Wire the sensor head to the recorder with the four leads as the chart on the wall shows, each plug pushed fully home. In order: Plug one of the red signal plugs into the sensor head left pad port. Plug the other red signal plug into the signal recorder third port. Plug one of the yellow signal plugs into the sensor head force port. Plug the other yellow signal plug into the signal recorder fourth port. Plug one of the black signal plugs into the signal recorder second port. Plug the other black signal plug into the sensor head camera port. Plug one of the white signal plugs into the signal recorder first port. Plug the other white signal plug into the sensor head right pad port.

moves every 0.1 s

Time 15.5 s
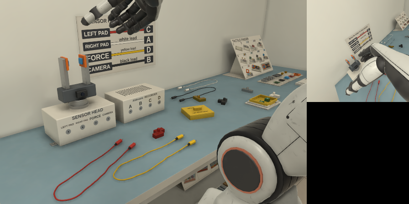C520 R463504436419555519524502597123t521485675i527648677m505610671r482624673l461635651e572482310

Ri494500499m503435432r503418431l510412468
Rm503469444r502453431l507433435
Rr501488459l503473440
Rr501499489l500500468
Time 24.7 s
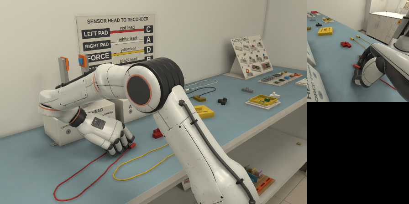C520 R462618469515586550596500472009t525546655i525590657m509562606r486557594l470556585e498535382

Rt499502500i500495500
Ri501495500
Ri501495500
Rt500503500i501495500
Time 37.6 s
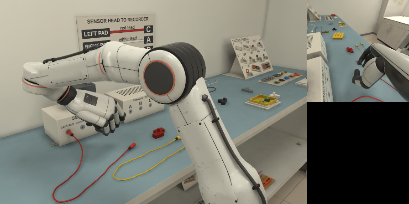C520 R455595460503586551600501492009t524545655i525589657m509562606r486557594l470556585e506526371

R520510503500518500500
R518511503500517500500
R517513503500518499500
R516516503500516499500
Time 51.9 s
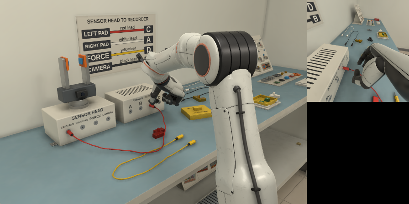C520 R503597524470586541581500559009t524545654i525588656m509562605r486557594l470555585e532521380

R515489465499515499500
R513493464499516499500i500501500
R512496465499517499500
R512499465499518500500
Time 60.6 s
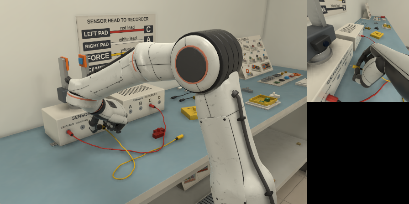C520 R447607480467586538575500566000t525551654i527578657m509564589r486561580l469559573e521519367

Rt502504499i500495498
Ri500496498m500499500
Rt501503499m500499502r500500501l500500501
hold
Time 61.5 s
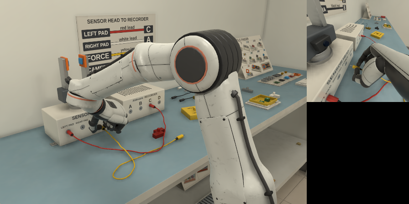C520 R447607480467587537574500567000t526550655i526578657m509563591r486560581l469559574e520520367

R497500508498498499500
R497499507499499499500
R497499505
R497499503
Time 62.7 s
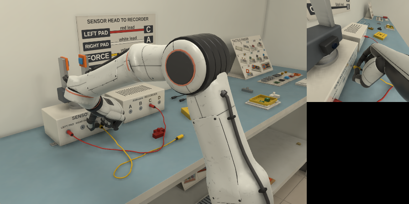C520 R444608485467588535573500568000t525550655i526578657m509564590r485561580l469559573e517521371

Rt501509496m500500499
hold
hold
R502499498
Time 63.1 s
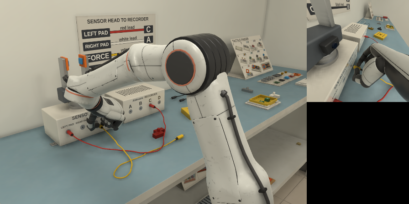C520 R444608485467588535573500568000t525550655i526578657m509564589r486561580l469559572e517521371

R504499497
R504500498499499499500t501506497i501494497
R503500501498498499500t501504498i501496498
R501500502m500500501r499500500
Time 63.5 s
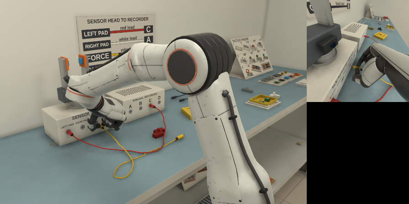C520 R445608484468589533572500569000t526550655i526578657m509564589r486561580l469559572e518521371

R499499503m500499502r500500501l501500501
R498499503
R499499502
R499499502t501505498
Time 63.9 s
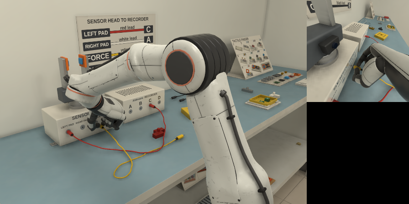C520 R444608485468589533572500569000t526550655i526578657m509563591r486561581l469559573e517522372

R499499502i501495498
R499499501t501506497i501494497m500501499r499500499
Rt501507497l500500499
Rt501508496i501493496
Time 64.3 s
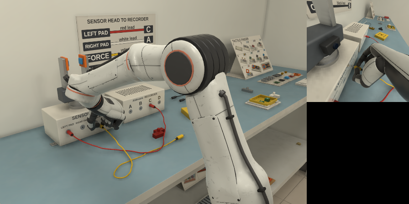C520 R444608486468589533572500569000t525550655i526578657m509564590r485561580l469559573e516522372

Rt501509496i501492496m500500499
Rr500501499
hold
hold
R502499498
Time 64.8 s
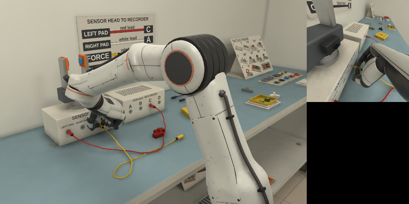C520 R444608486468589533572500570000t525550655i526578657m509564589r486561580l469559572e516522372

R503499496
R502497495t501507497i501493497
R500496496501501500500t501505498i501496498
R498497499t501504498m500500501
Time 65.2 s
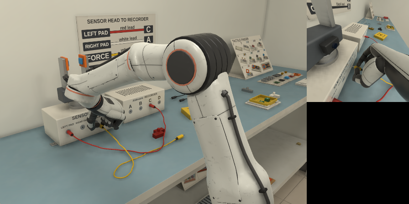C520 R444607484468588534572500569000t525550655i526578657m509564589r486561579l469559572e517521371

R497498502500501500500r500499501l501500501
R498499503m500500502
R499499502
R499499501
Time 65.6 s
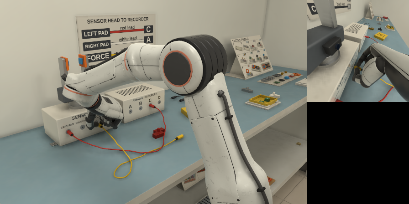C520 R443607486468589534573500568000t526550655i526578657m509564591r486560581l469559573e516522372

R499499501
hold
Rt501505498
Rt501506497i501495497m500500499
Rt501507497i501494497r500501499
Rl500500499
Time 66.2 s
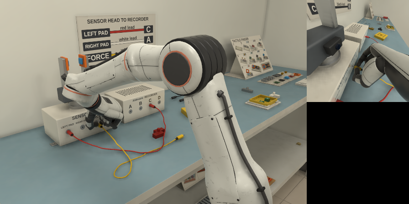C520 R443607486468589534573500568000t525550655i526578657m509564590r486561580l469559573e515522372

Rt501508496i501493496m500500499
Rt501509496i501492496
hold
Rt502511495i502490495l501500501
Rt503518491i504483490m500500501r500499501
R500499501500501500500t504524487i505479486
R499498501r499500500
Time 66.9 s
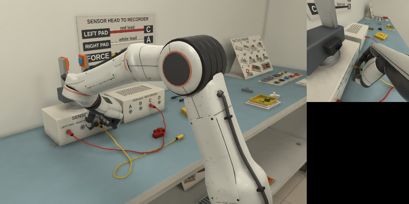C520 R442607486468589534573500568000t525550655i526578657m509564590r486560581l469559573e515522372

R498498502500502500500t504525487i505478486m500500499r499501499l500500499
R498498502500503500500
R497499503500504500500
R497499504500504500500
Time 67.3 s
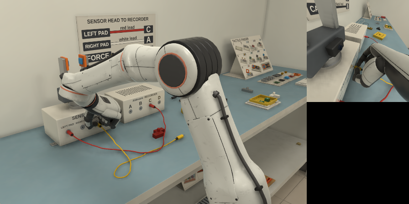C520 R442607486470589535575500566000t525551655i526578657m509564589r485561580l468559572e513523374

R497498505501503501500
R496499506501502501500
R496499506500501500500
R496498506
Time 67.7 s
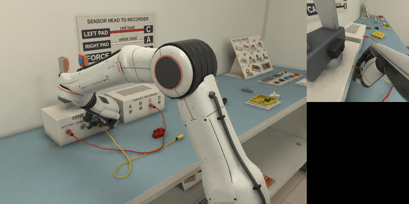C520 R441607487471588536578500562000t523552655i526579658m509564589r485561580l468559572e511525375

R497499505
hold
hold
R501499500
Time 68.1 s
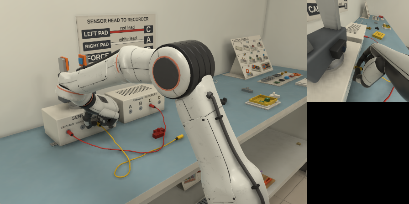C520 R440607488471589536578500562000t523552655i526579658m509564589r485561580l468559572e511525375

R502499499
R503499498
R504499497t506522488i505478486r500500499l501501500
hold
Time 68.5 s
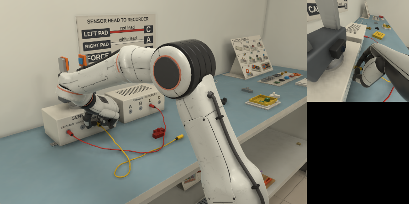C520 R440607488471588536578500563000t524552655i526578658m509564589r485561580l468559572e511524375

Rt505524487i505477485
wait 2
R502498499
R501498500t504518490i504482489
Rt501506497i501494497
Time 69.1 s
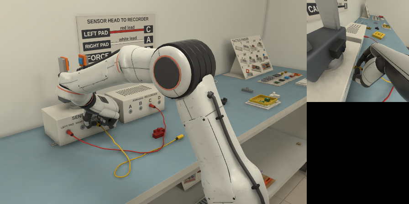C520 R440607488471589536578500563000t524551655i526578658m509564589r485561579l469560572e511525375

Rt500499500i500501500
Rt500498500
Rt501498500i500502500
Rt501497500i500503500
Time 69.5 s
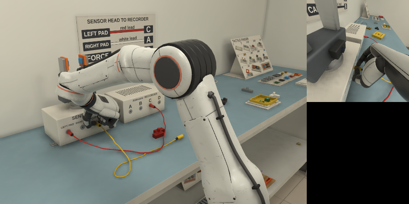C520 R441607488471589536578500562001t525549655i526580658m509564589r485561579l469560572e511525375

Rt500495500i499508500m500499503r500499502l500499502
Rt499496499i499507499m500499508r500500505
Rt499500500i499504499m500497510r500498505l501497507
Rt500502499m499499510r500497509l502496506
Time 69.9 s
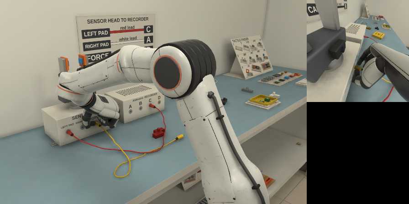C520 R441607488471589536578500562008t524545655i525587657m509562596r485560584l468558575e511525375

Rt500502500m500500504l501498507
Rm500500503r500501505l500500504
Rm500500503r500500503l500501504
Rr500500503
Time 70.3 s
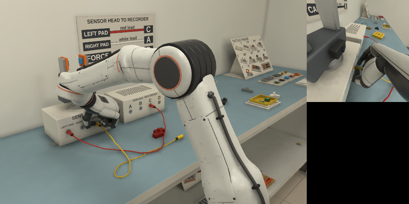C520 R441607488471589536578500562005t524547655i525587657m509561603r486558591l469556583e511525375

Rm500501503r500499502l501500502
Rm500501502r500499502l501499501
Rl501499501
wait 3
R507492494
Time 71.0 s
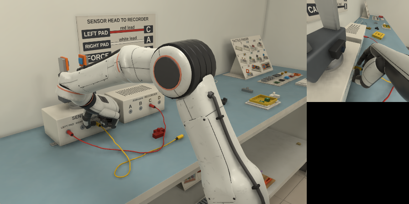C520 R441607488471589536578500562006t524547655i525587657m509562605r486557594l470555585e511525375

R513485487
R519479482
R524479482500502500500t500497500i500502500
R527481485500507500500
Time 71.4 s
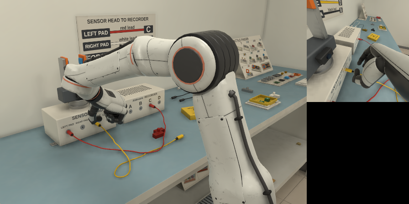C520 R448599481471588537579500562006t524547655i525587657m509562605r486557594l470555585e520520368

R527485488500512500500t500497500
R525490492500516500500
R524493495500518499500
R523496498500518499500
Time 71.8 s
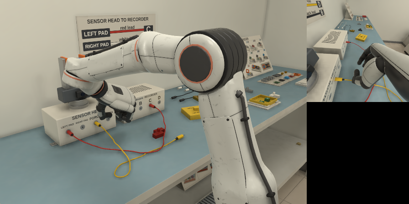C520 R461594478480588544591500540010t524544655i525589657m509562605r486557594l470555585e522519366

R524498500500519500500
R525499501500519499500
R524499502500518499500
R524500502500518499500
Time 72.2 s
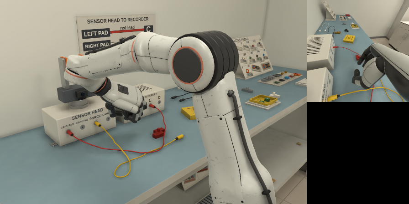C520 R471593478491588548598501517010t524544655i525589657m509562605r486557594l470555585e520520369

R524501502500519499500
R524501502501519499500
R523501502501518500500
R525500503500518500500
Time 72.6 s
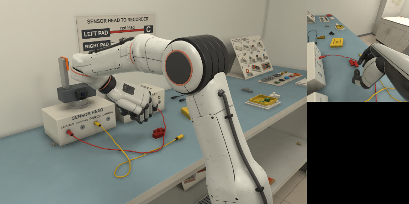C520 R483593479506587549599501487010t524544655i525589657m509562605r486557594l470555585e517522374

R524500503500518499500
R524501503500519499500
R524501502501519499500
R525503503501518499500
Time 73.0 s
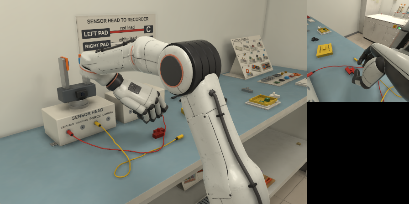C520 R495594480520587546592501460010t524544655i525589657m509562605r486557594l470555585e515525381

R524504502500518499500
R524506503500518499500
R523508502501518499500
R522511502501518499500
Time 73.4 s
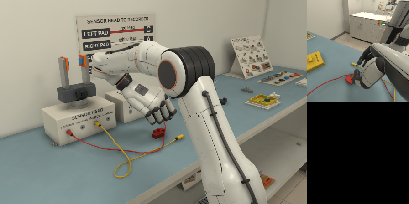C520 R505597481532586539577500436010t524544655i525589657m509562605r486557594l470555585e514529388

R520513502500517499500
R520517502500514499500
R520520502500511500500
R516518501500506500500
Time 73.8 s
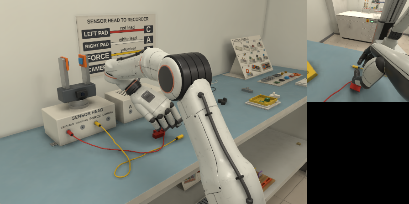C520 R514605482540586532563500422010t524544655i525589657m509562605r486557594l470555585e515534396

R511513500500502500500
R505506499
R502501498
hold
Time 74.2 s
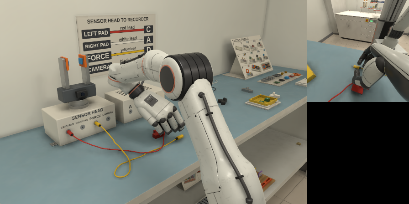C520 R516608482540586532562500422010t524544655i525589657m509562605r486557594l470555585e515534397

hold
R505504496
R509509492500501500500
R510514490500502501500
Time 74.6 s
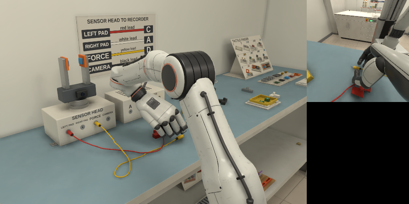C520 R518610481540586531562500422010t524544655i525589657m509562605r486557594l470555585e516533396

R509516491
R506516494
R503513496
R501511497
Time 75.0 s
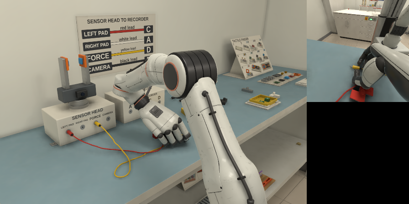C520 R521618478540586531561500421010t524544655i525589657m509562605r486557594l470555585e517532395

R501508498500500500500
hold
Ri500501500
hold
Ri499501500
Ri499501500
R501500499
